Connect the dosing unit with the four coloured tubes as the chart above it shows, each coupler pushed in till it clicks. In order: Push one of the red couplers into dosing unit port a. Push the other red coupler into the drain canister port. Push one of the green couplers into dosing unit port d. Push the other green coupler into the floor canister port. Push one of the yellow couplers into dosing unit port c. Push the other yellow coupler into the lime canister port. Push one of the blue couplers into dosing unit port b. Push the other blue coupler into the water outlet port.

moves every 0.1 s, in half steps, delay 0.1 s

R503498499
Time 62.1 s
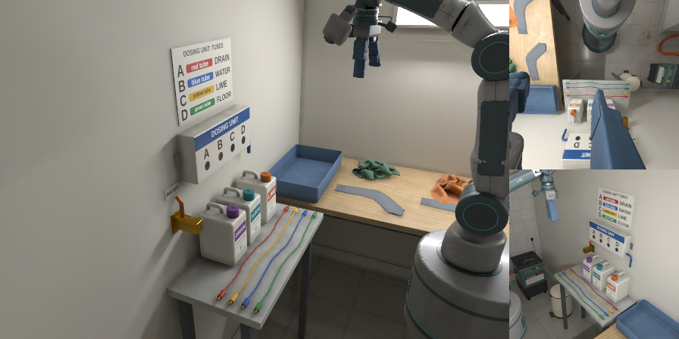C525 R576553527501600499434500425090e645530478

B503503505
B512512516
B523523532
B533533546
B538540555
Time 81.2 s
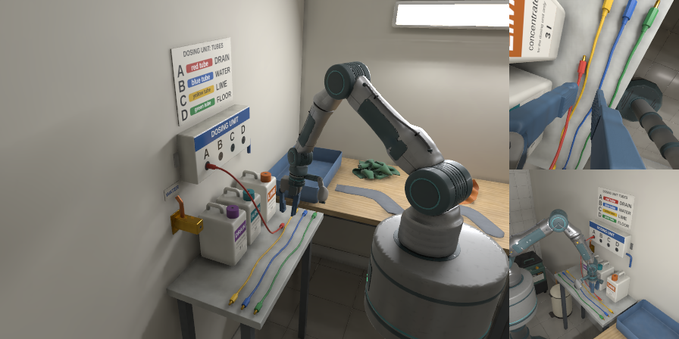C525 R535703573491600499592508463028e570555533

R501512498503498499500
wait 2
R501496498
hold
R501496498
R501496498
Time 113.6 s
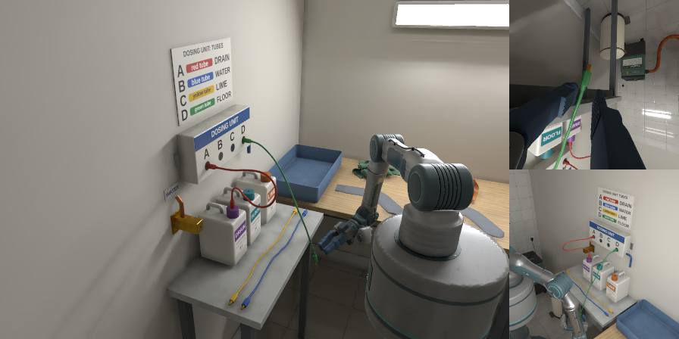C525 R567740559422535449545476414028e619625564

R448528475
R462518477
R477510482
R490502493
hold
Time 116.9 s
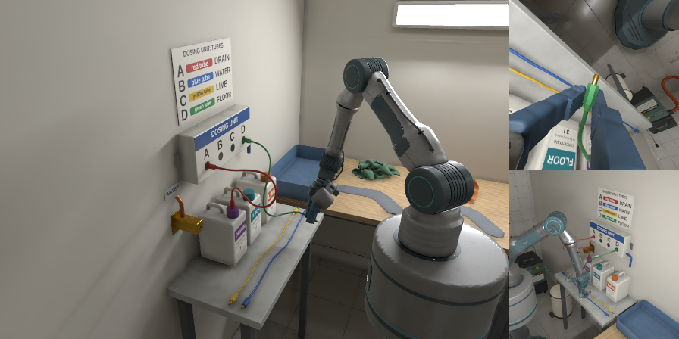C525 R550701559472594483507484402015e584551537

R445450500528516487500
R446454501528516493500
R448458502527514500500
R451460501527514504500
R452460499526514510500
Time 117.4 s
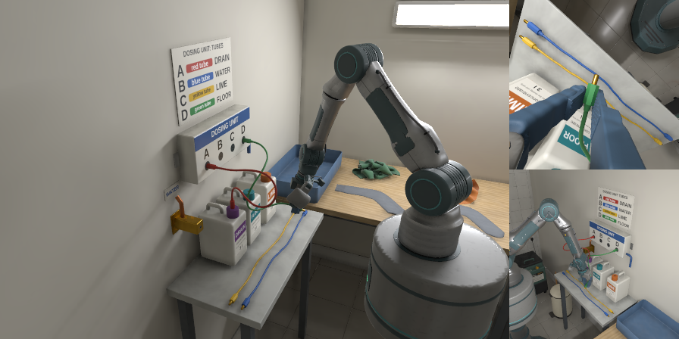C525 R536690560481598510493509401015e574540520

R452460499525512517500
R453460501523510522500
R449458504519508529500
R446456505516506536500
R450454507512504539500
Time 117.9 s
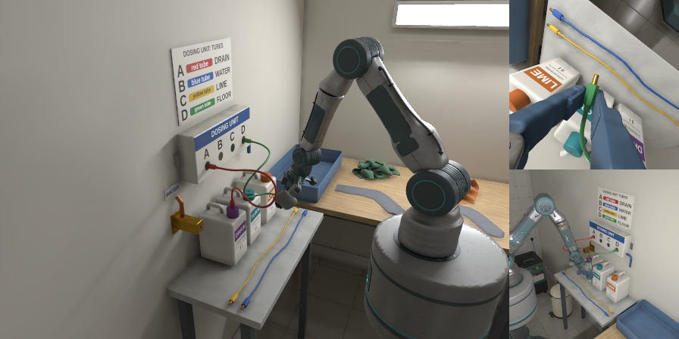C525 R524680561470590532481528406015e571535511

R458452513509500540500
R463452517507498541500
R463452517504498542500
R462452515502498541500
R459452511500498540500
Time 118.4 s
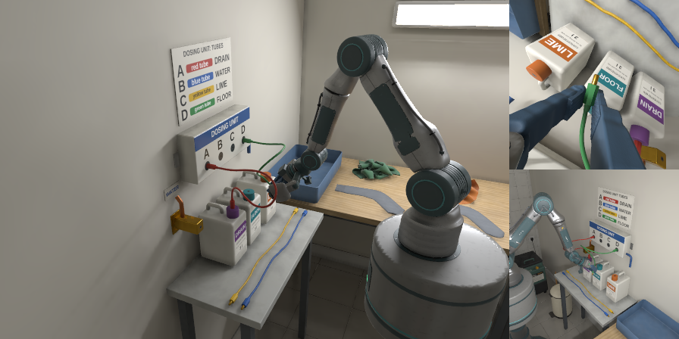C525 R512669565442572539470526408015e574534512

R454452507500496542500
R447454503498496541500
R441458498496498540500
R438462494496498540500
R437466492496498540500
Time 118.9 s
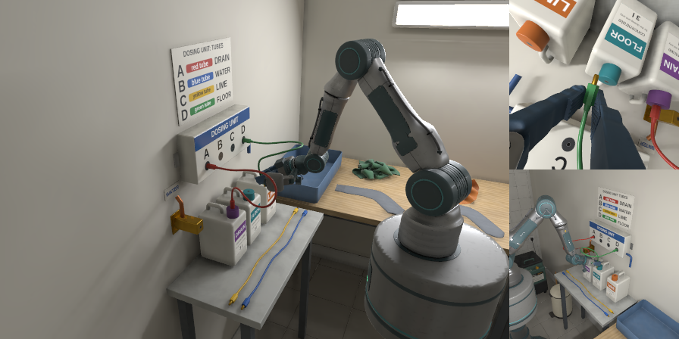C525 R499658567420548537465513407015e573538517

R449486491497498534500
R463506493497498525500
R483512494497498514500
hold
R502496496
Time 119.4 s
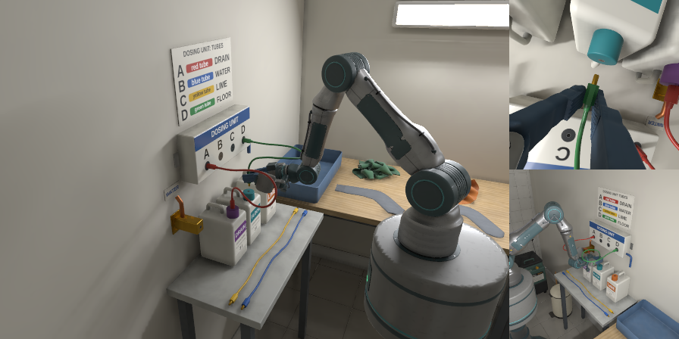C525 R487656566410527534464500407015e565548522

hold
R499498497501500498500
hold
R502500496
R501508498502500501500
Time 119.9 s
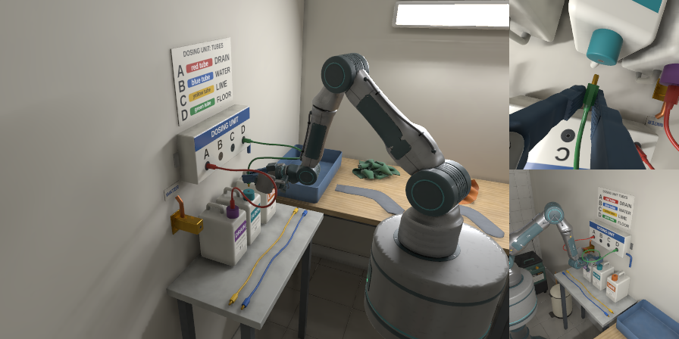C525 R487656566410527534465500407015e565548522

R499516497
R498520499
R499518497
R502516496
R502514496
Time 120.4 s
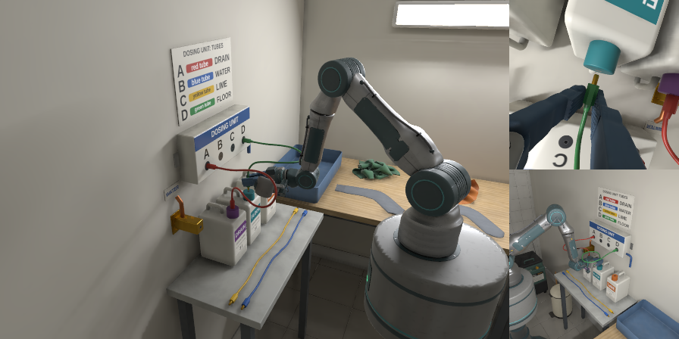C525 R487660566410526534465501407015e563552524

R501514498
R501514498
R501518498
R501520498
R499524497497500496500
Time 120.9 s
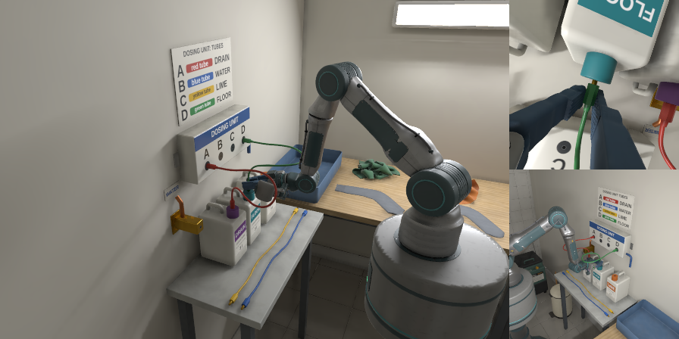C525 R487664566410526535465501407015e562555525

R499530497
R498534499
R499534497497500496500
R498538499
hold
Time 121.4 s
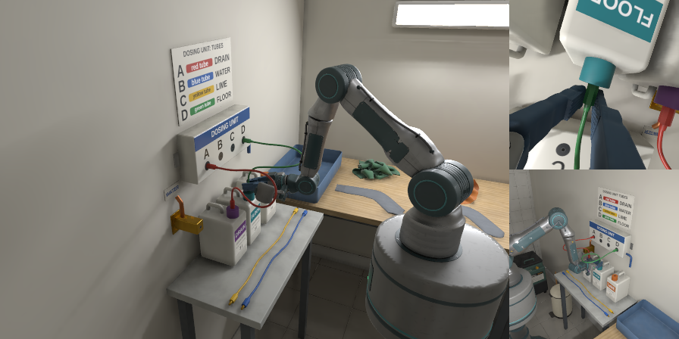C525 R487665566410526535464501407015e561557526

R499528497
R501516498496500498500
R501504498
R501496498498500499500
R502494496
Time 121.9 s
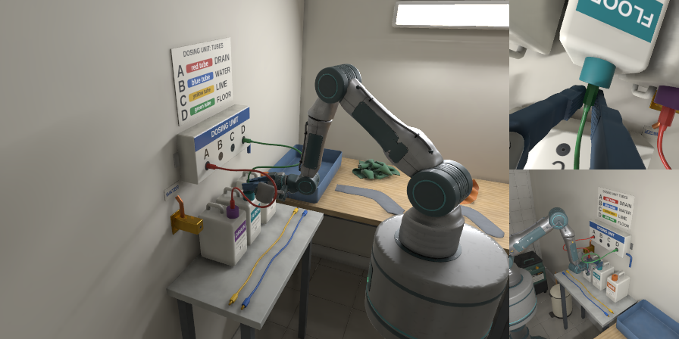C525 R487665566410526535464501407015e561556526

hold
hold
R502494496502500501513
hold
hold
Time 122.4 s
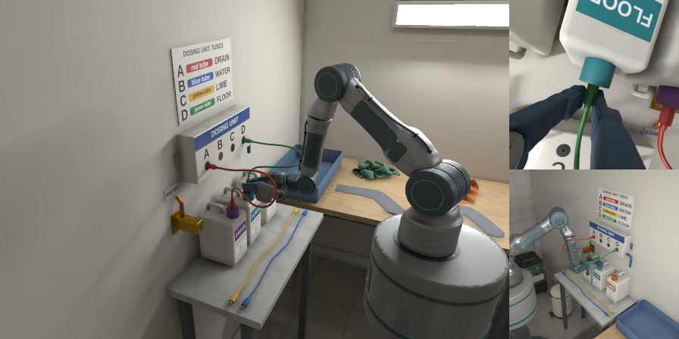C525 R487665566410526535464501407015e561555526

hold
R506494496
R527480486
R553470473
R585472463
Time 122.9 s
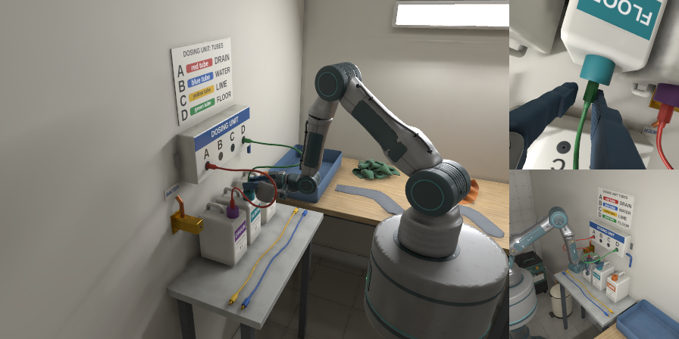C525 R489663565410526535464501407028e563554525

R598486459501500498500
R581506453503496488500
R553524446509492478500
R524538441513488469500
R507542439513486464500
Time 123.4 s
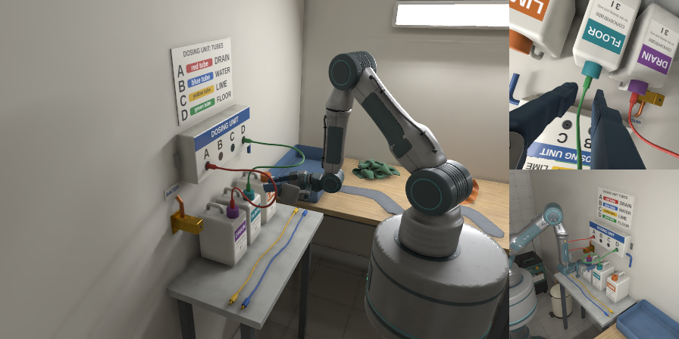C525 R508662554411532533467506406028e571547525

R498540439513484464500
R499538437511484463500
R499536433511482463500
R500534431511482463500
R498534430512482466500
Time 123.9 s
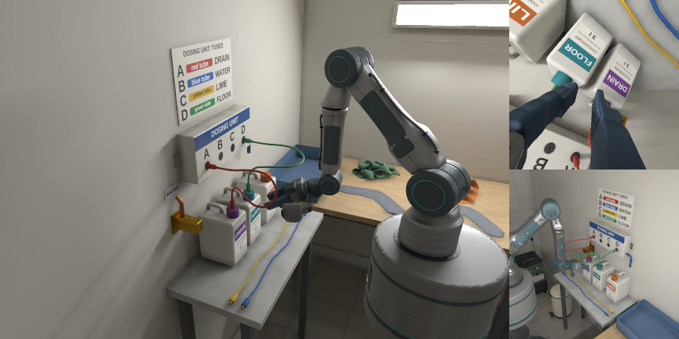C525 R509673539421555527485525404028e566542516

R496532431512480466500
R494534430510480465500
R494532430510480465500
R496530431510478465500
R500528431508476466500
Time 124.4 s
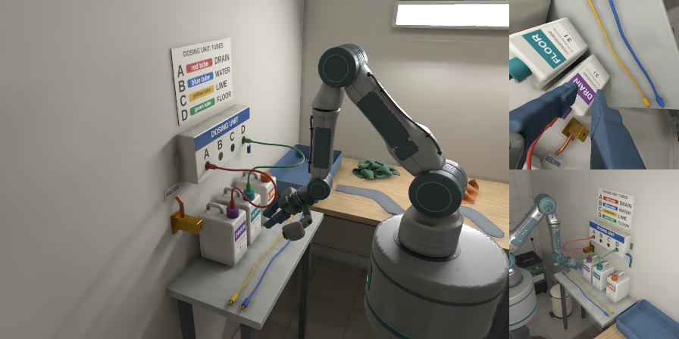C525 R508682522437574521511536407028e558539502

R508528428507476468500
R513530426507476468500
R515530423506472470500
R511528418505472471500
R498524412504470473500
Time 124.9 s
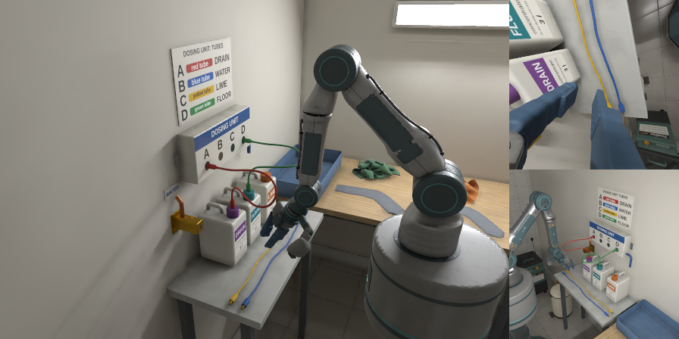C525 R509690503456589515541535416028e552538488

R481520402501468474500
R463518398499468475500
R451514400494470475500
R446514414487472476500
R446512434483472476500
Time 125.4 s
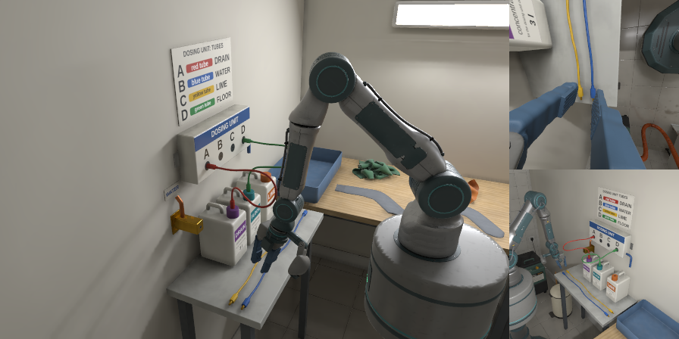C525 R503696479475597507569523431028e545541472

R449510462478474476500
R452506484474476481500
R460506505470478483500
R465508517469478490500
R474518521474482494500
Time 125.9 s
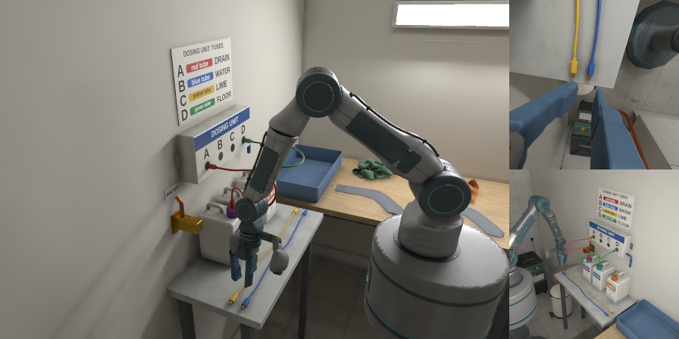C525 R491699469495599484585496447028e538550474

R483526516481488498500
R494518508
R501504503497500501500
hold
hold
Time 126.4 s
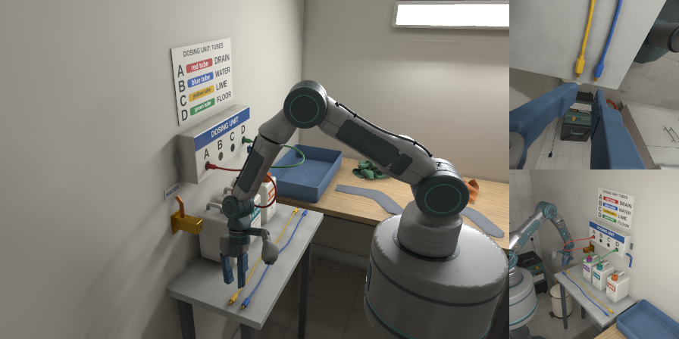C525 R486704472501595470589486457028e533559481

R501498503
R501498503500500500494
R497510510501500503500
R491528522502500505500
R488548530502500505500
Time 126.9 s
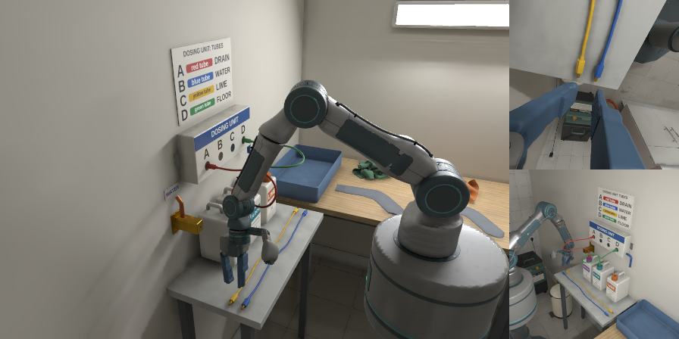C525 R486704473500595470589486456027e533559482

R488560530504500506500
R492562521504500506500
R497558510
R500546504
R502532501
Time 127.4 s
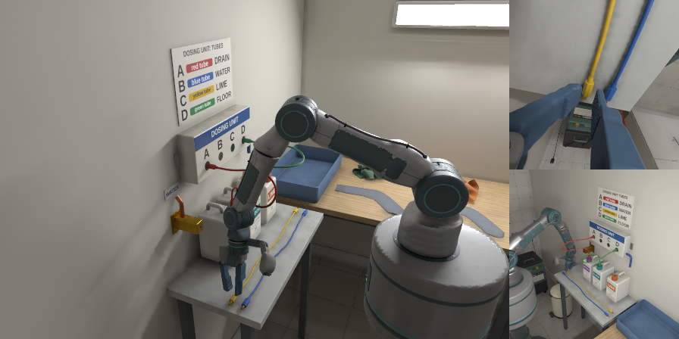C525 R483719479496596472590491456022e528571486

R502518501
R502512501
R504508502
hold
hold
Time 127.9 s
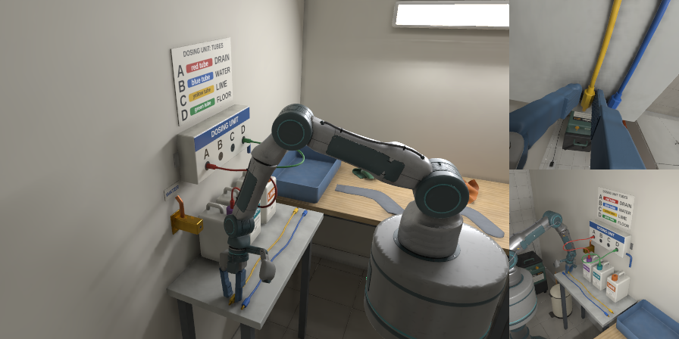C525 R483724479496596472590491456022e526576487

R504504500500500500478
hold
hold
hold
R504496500
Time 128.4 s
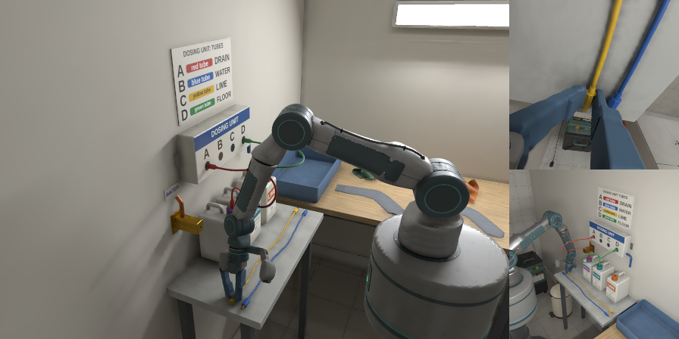C525 R483724479496596472590491456015e526576487

R504470500
R500436496
R493408474503506499500
R486400451506510496500
R478402436510514494500
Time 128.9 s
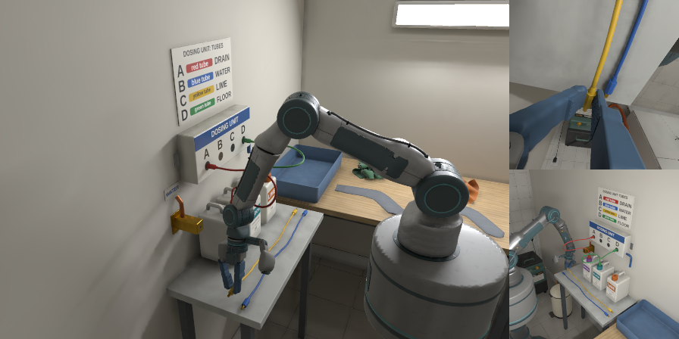C525 R482712476495596473588492454014e529567484

R477404433509518495500
R478398440508522497500
R482390455504526500500
R488384483498528499500
R495384511492530498500
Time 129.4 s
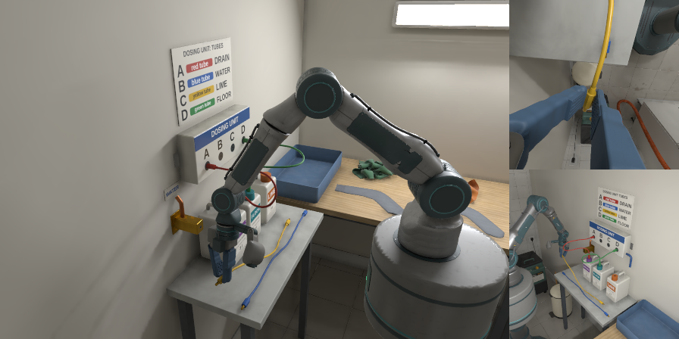C525 R476686462494598481578493438014e538549470

R500386536486528497500
R503390548485528499500
R504392555485526499500
R503392557485526499500
R502392559487528500500
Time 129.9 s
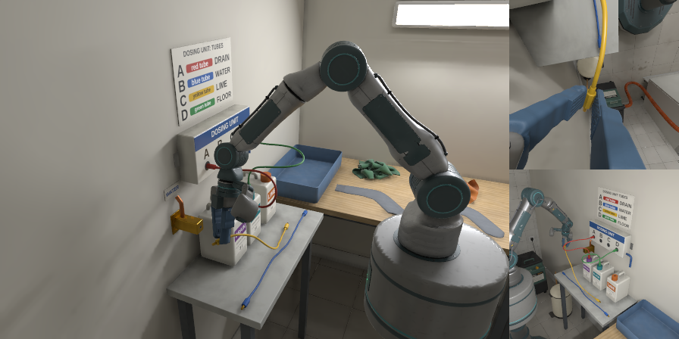C525 R475658472489595472560484422014e553534475

R504394560489530499500
R505396563490532497500
R507400568490534497500
R510408576487534498500
R513414584487534500500
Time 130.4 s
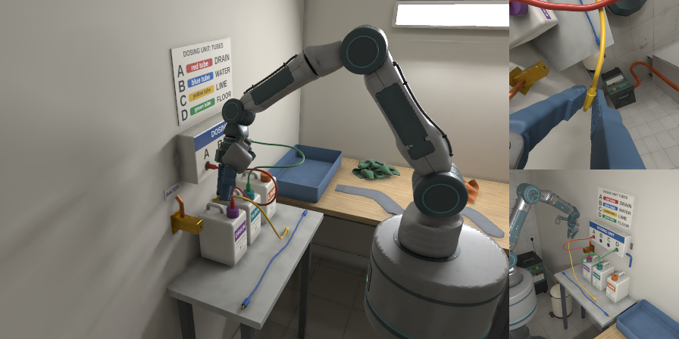C525 R476632488481592467535475410014e566526481

R518424591485532499500
R523434595485532499500
R526446602486532502500
R530460608487532500500
R533478611487532500500
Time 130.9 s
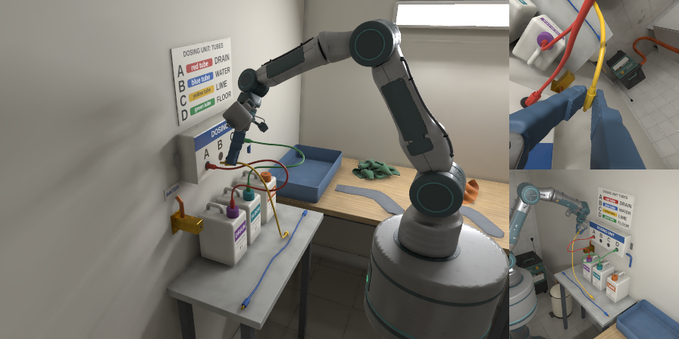C525 R480615513470587461509462408014e575523489

R533496611486532497500
R533512611487530498500
R532524609488530497500
R531534606488530497500
R529540605487530498500
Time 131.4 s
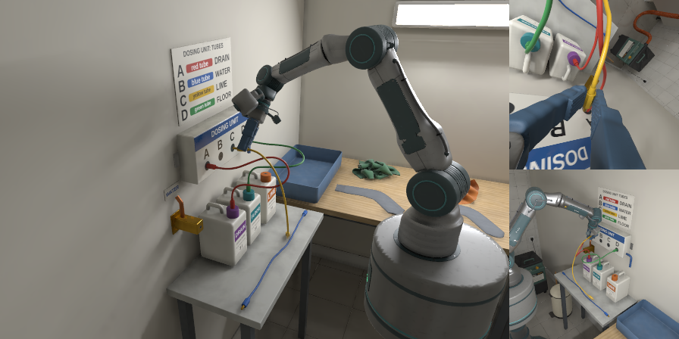C525 R488617542461583460483451415014e577527503

R530546603487528498500
R524546596489526499500
R503536577493520501500
R484520552497512501500
R482508523500506500500
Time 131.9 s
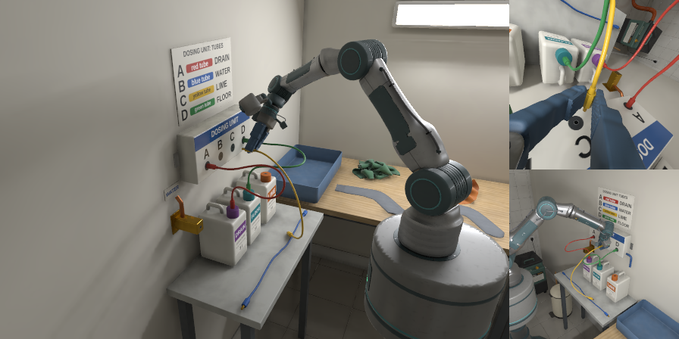C525 R492627566453579461466443426014e576538519

R494500504
hold
hold
hold
hold
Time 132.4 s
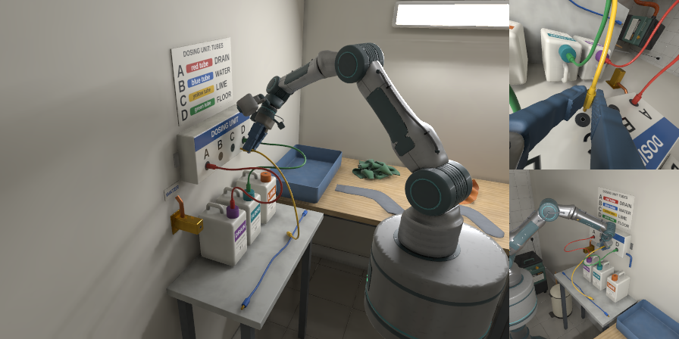C525 R490628568452579462464443426014e575541521

hold
hold
hold
R487496500500498500500
R471494506501496503500
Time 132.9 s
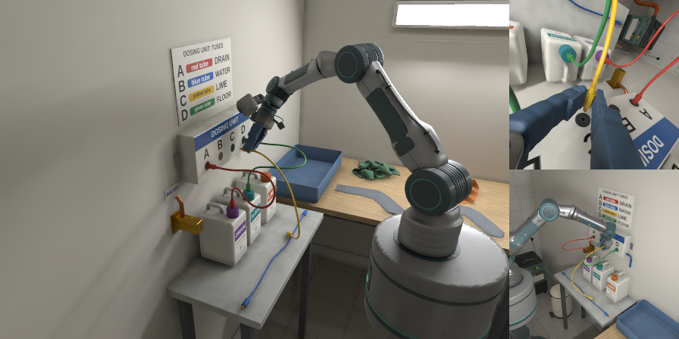C525 R490628568452579462464443426014e575541522

R470496508
R479496507
R487496505
R488496503
R486498502
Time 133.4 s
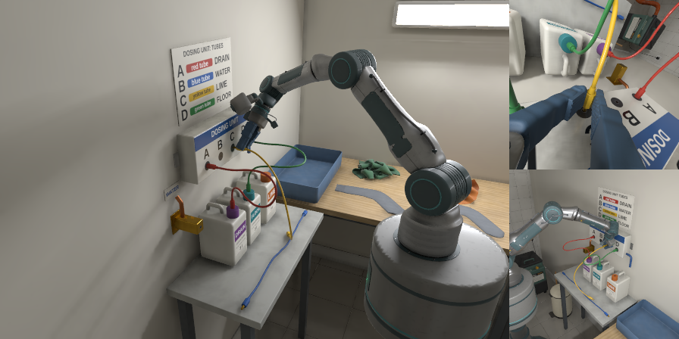C525 R484628570452579461466443425014e571545524

R485498504502502501500
R484498506
R480498508501502503500
R475498510
R475498510503502504500
